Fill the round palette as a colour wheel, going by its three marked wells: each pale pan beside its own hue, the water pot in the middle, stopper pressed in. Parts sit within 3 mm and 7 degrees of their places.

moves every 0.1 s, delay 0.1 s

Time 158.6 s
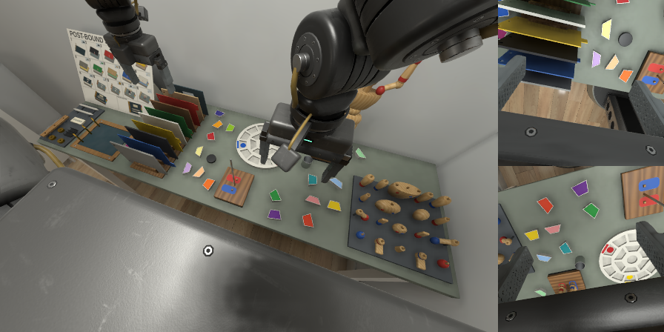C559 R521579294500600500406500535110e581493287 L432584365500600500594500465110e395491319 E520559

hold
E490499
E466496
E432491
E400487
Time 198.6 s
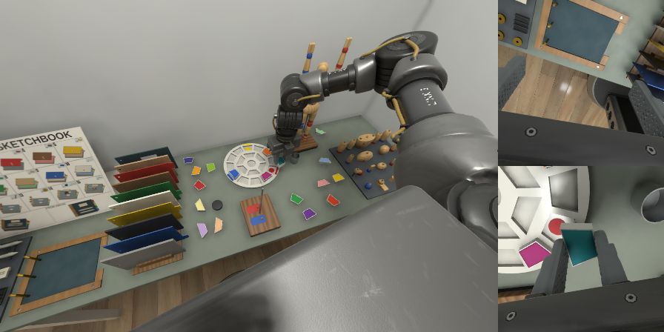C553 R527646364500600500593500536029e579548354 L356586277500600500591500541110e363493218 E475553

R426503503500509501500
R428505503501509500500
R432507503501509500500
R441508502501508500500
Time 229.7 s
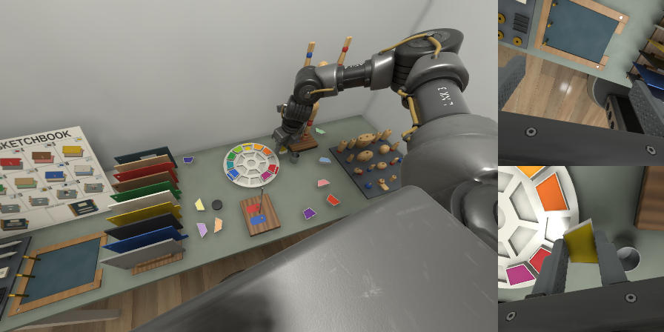C553 R530642378489599513578500563029e590546350 L357585277500600500591500541110e363493218 E475553

R451501520501454500500
R451502521500454500500
R453504520500456500500
R456508518500459500500e443501507
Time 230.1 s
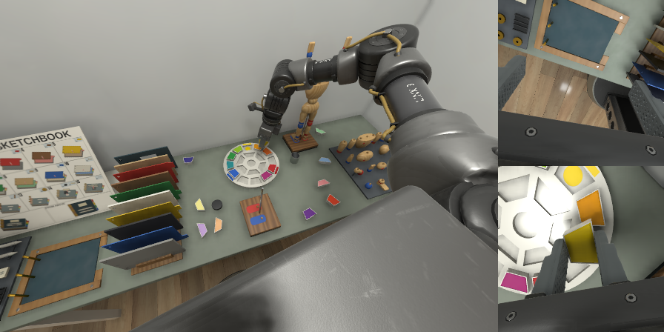C553 R511643386484599504529501596029e573546355 L356585277500600500591500541110e363493218 E475553

R463512515501464501500e448504503
R475517510501474501500
R486519506501485500500
R495514503
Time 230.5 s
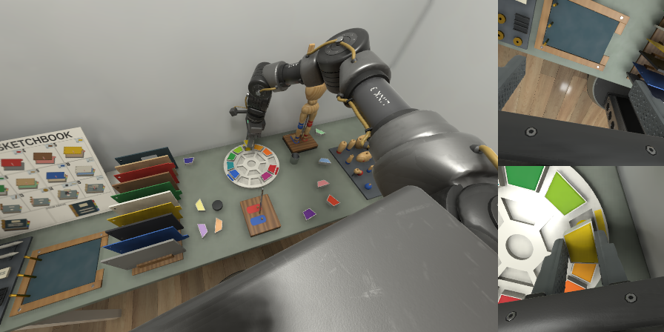C553 R499649391483598497486500599029e553549357 L357586277500600500591500541110e363493218 E475553

R499506501
hold
hold
hold
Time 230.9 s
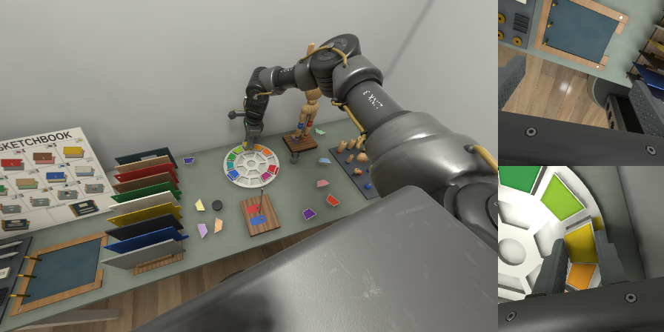C553 R498651392483599497484500599029e550551356 L356586277500600500591500541110e363493218 E475553

hold
R500504500500500501500
R500509500
R500513499499500501500
R500512499
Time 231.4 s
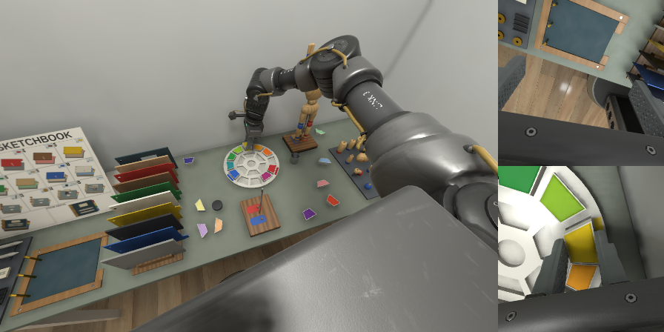C553 R498653392482598497484500599029e550552356 L356586277500600500591500541110e363493218 E475553

R500508499
hold
hold
R500500500500500500510
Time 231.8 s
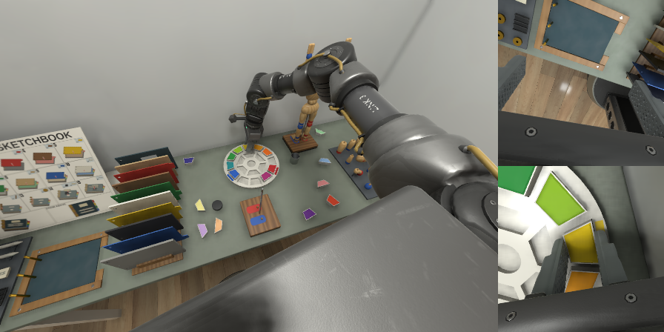C553 R498656391482598497484500599029e549555356 L356586277500600500591500541110e363493218 E475553

R500500500500500500508
hold
hold
R501498500
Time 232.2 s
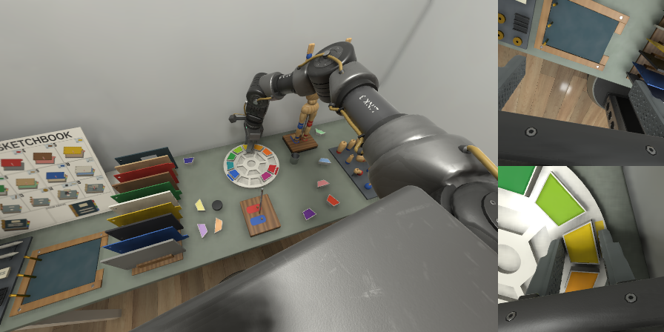C553 R497656391482598497484500599037e549555356 L356586277500600500591500541110e363493218 E475553

R502491497500499501500
R505482492500499501504
R515480477500497502500
R526483462500496504500
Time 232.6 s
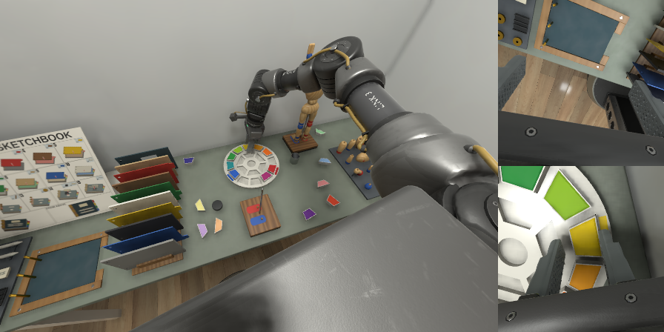C553 R499652390481598497483500599038e552552356 L357586277500600500591500541110e363493218 E475553

R536488448499494505500
R539491443498493506500
R540493440498492506500
R540495440498493506500
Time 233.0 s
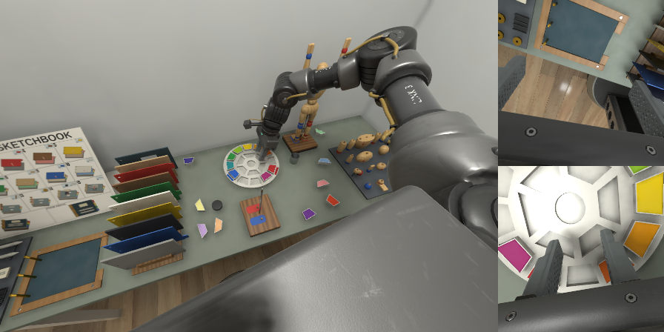C553 R512648370475597494475500597041e574547355 L356586277500600500591500541110e363493218 E475553

R540496440497493505500e562507478
R541499439497493505500
R541501439497492505500
R541504439497492506500
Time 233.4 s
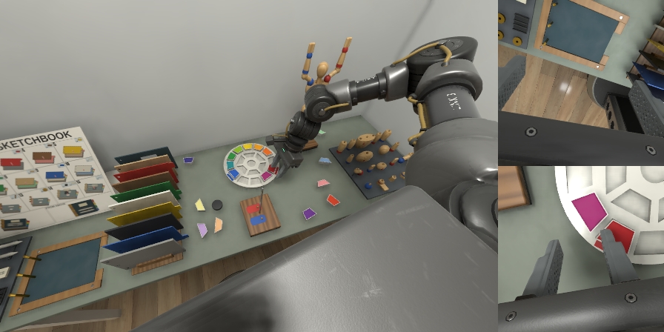C553 R527646348469595489466500594041e598548347 L357586277500600500591500541110e363493218 E475553

R541505438497492506500e555517461
R541506439497493505500e553517457
R537506445498493504500
R533508452498494504500
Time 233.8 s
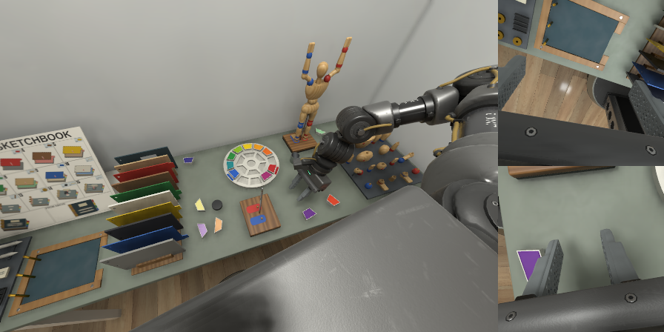C553 R542648325464592483457500590041e619554332 L356585277500600500591500541110e363493218 E475553

R524510464498496503500
R516510476498497502500
R508507488
hold
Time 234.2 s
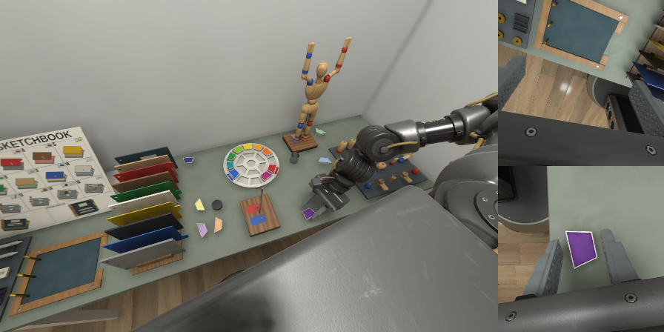C553 R550651312461590479452500588041e630557320 L356585277500600500591500541110e363493218 E475553

hold
hold
R499502501
R499504503
R499509503
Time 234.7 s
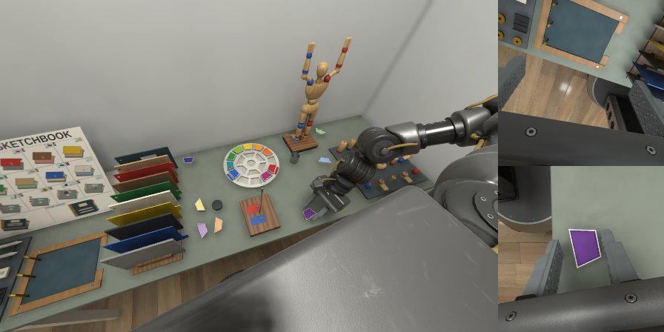C553 R551652312461590479452500588041e630557320 L356585277500600500591500541110e363493218 E475553

R500512502
R500512500
R500508500
R500504499
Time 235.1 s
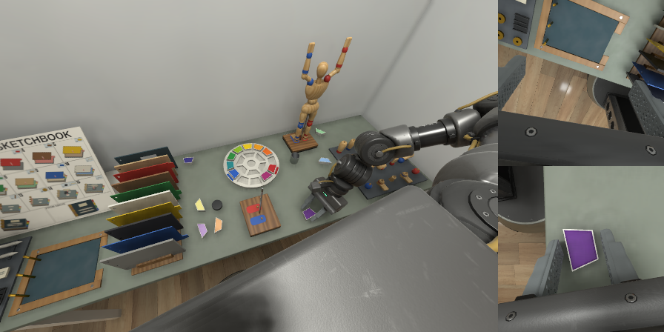C553 R551656312461590479452500588041e629559321 L356585277500600500591500541110e363493218 E475553

R500502500
hold
R501500500500500500485
hold
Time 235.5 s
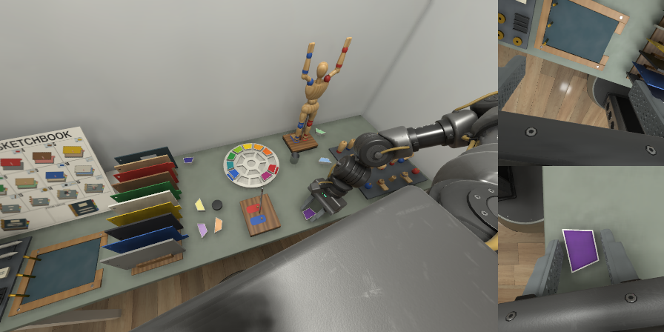C553 R551657312461590479452500588041e629559322 L356585277500600500591500541110e363493218 E475553

hold
hold
R499498500
R498490501
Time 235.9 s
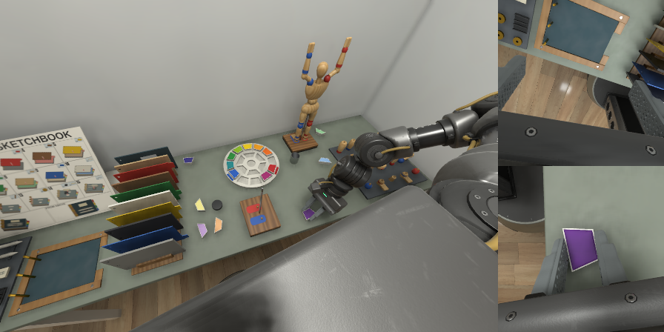C553 R551657312461590479452500588029e629559322 L356585277500600500591500541110e363493218 E475553

R496482503500501500496
R484477512500503500500
R470478521500506500500
R458482531500508500500
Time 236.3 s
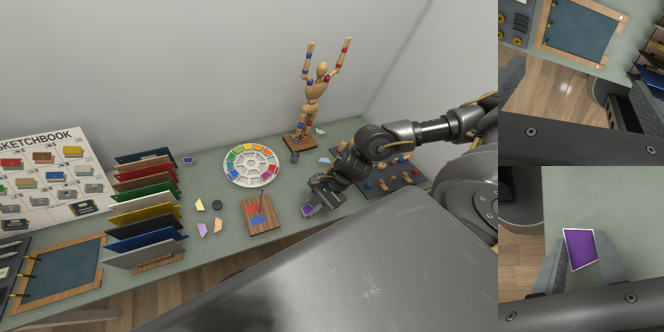C553 R547650315461590480454500589029e629557322 L356585277500600500591500541110e363493218 E475553

R452487536500510500500
R449492538500510500500
R448495538500511500500
R449499538500511500500
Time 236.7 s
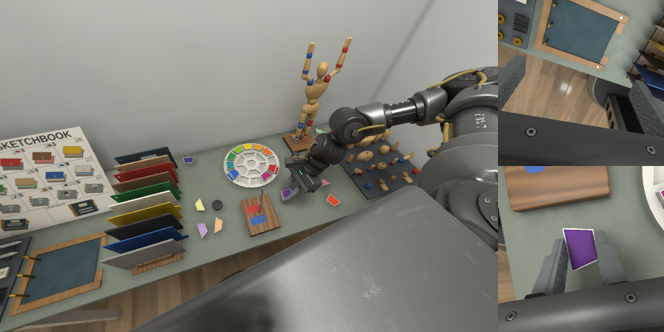C553 R529646328459590484465501594029e616556335 L357586277500600500591500541110e363493218 E475553

R449502538501511501500
R453505535501510501500
R460507530501509500500e461503519
R471510522500507500500
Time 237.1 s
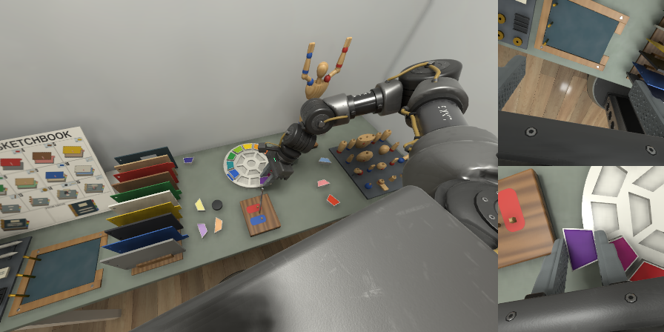C553 R511647342457590490479500598029e599558346 L357586277500600500591500541110e363493218 E475553

R482511514
R492509506
hold
hold
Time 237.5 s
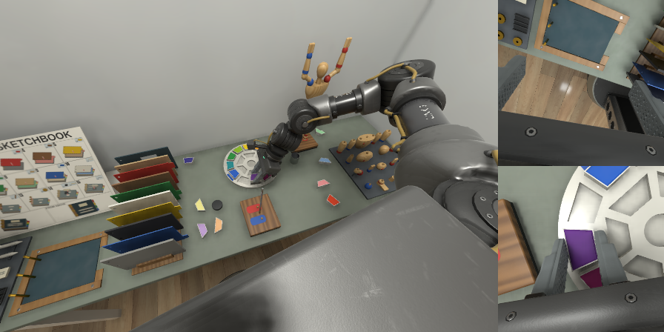C553 R504650347457590492483500599029e590560350 L357586277500600500591500541110e363493218 E475553

hold
R500499499500501500500
R500500500
R500502500
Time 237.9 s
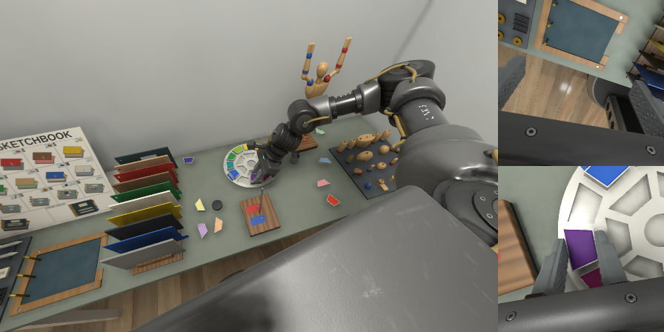C553 R504650347457590493484500599029e590560350 L357586277500600500591500541110e363493218 E475553

R501507499
R501511499
R501513499
R500510500
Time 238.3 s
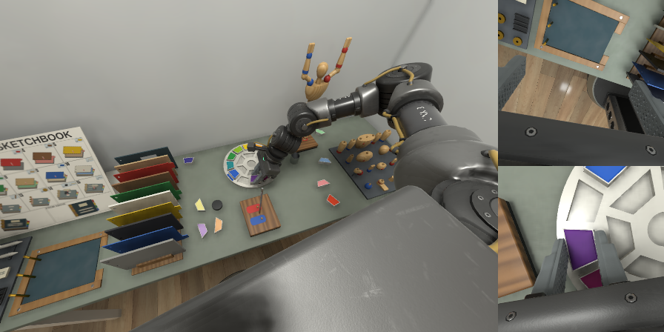C553 R504653347457590493484500599029e590562350 L356586277500600500591500541110e363493218 E475553

hold
R500501500
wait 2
R500500500500500500510
R500500500500500500508
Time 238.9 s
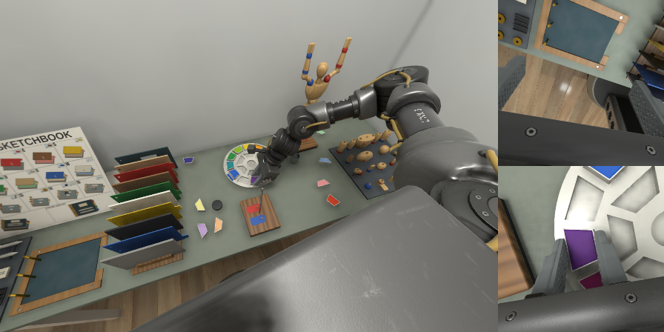C553 R504655347456590493484500599029e589563350 L356586277500600500591500541110e363493218 E475553

hold
hold
R501495500
R504486499500502499500
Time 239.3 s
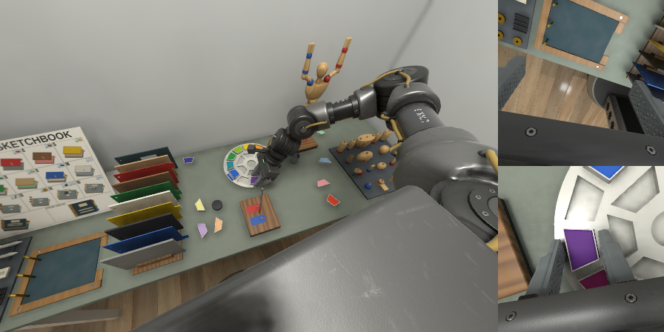C553 R504655347457590493484500599037e589563350 L356586277500600500591500541110e363493218 E475553

R515481496501507497504
R532482491501513494500
R548487486500519491500
R558491483499523490500e535486484
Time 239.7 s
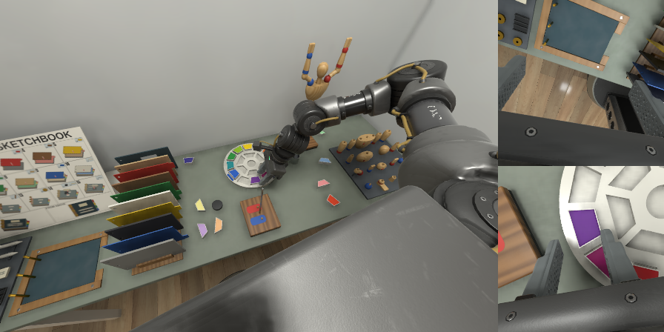C553 R512649345461592498495500600041e594559348 L357586277500600500591500541110e363493218 E475553

R563494482499526489500e533487482
R565497481498526488500e532488482
R565499480497526488500
R564501480496526489500
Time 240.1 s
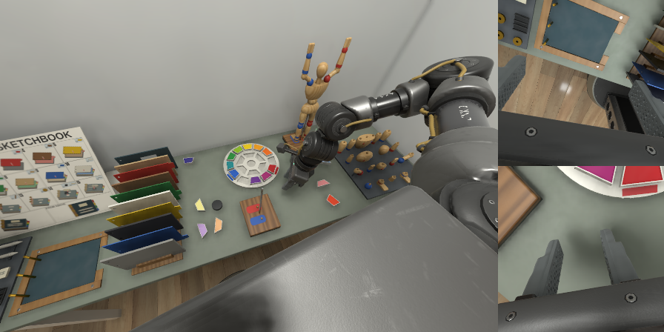C553 R536647338475597507528500596041e607555341 L356586277500600500591500541110e363493218 E475553

R564504480495526489500
R565506479493527489500
R561508479493525490500
R556509481493523491500
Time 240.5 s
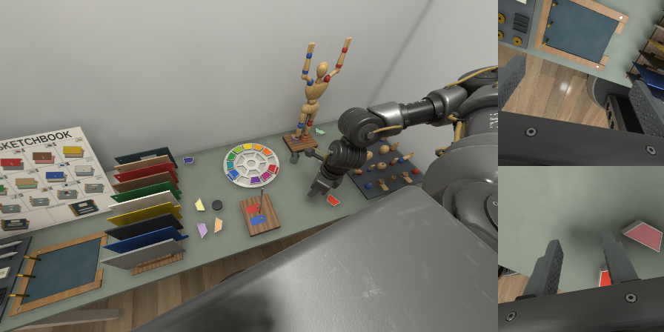C553 R560648330491599506559500581041e620554332 L356586277500600500591500541110e363493218 E475553

R546510484494518493500
R532511489496513495500
R518510493498508497500
R507506497
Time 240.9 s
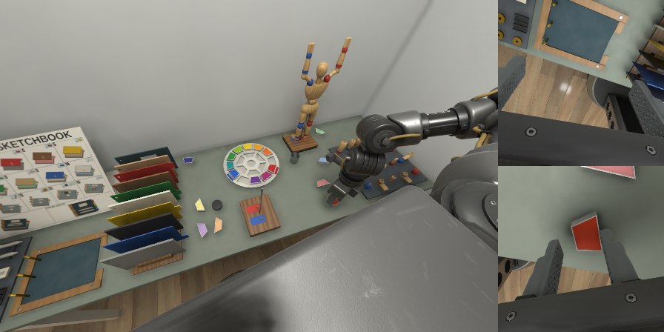C553 R575652325499600501576500566041e629555321 L356586277500600500591500541110e363493218 E475553

R502502499
hold
hold
R500501502
R499503504499499500500
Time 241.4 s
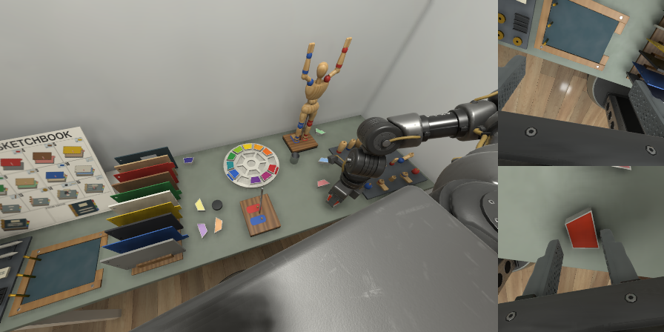C553 R576653324500600500577500564041e630555320 L356586277500600500591500541110e363493218 E475553

R499509504
R500513502
R500512500
R500508500
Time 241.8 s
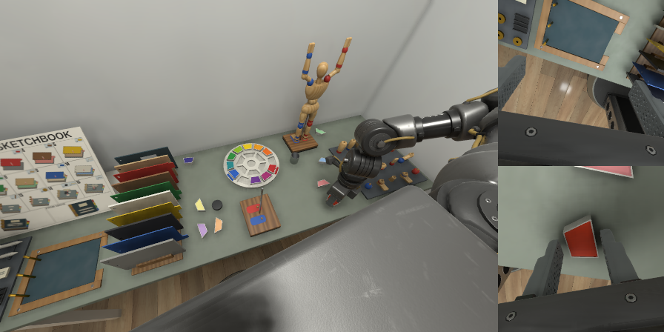C553 R576656325500600499576500565041e629556322 L357586277500600500591500541110e363493218 E475553

R500504500
hold
hold
R500499500500500500485
hold
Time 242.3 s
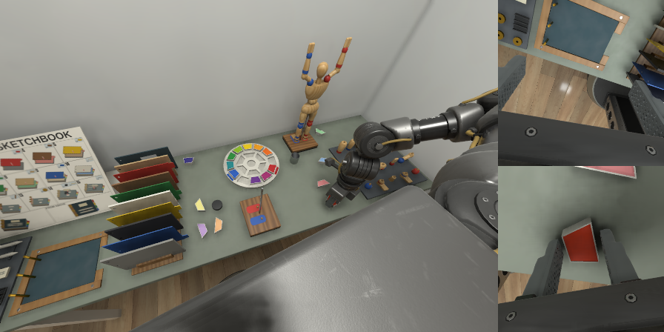C553 R576658325500600499576500565041e629557322 L356586277500600500591500541110e363493218 E475553

hold
hold
R500499500
R499491501
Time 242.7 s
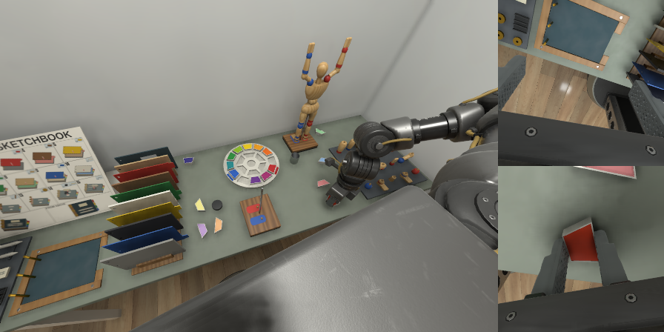C553 R576658325500600499576500565029e629557322 L356586277500600500591500541110e363493218 E475553

R495482504501502500496
R484477514500505500500
R472478525500508500500
R461482535500511500500
